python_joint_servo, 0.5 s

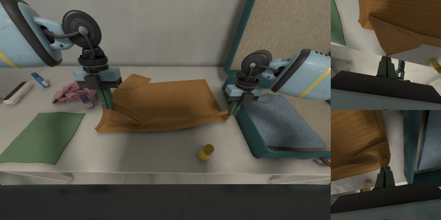R joints 118 51 -93 96 -81 96 -134, 489 -298 107, -23 -1 -97, 0 -100 1, 3. L joints 136 40 -102 103 -62 96 -119, 443 194 207, -28 1 -96, 0 -100 -1, 2. Torso joints 398. Base. Head 0 52. Camera 193 0 495, 62 0 -78, 0 -100 0
right.servo_j([2.051, 0.890, -1.627, 1.675, -1.418, 1.682, -2.347])
right.gripper.move(0.003)
left.servo_j([2.382, 0.704, -1.775, 1.789, -1.077, 1.682, -2.076])
left.gripper.move(0.002)
torso.move(0.398)
base.move(0.000, 0.000, 0.000)
head.move(-0.001, 0.901)

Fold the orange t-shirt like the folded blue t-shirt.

right.servo_j([2.047, 1.007, -1.628, 1.904, -1.475, 1.617, -2.240])
right.gripper.move(0.005)
left.servo_j([2.381, 0.767, -1.774, 2.017, -0.958, 1.653, -1.923])
left.gripper.move(0.000)
torso.move(0.399)
head.move(0.000, 0.901)
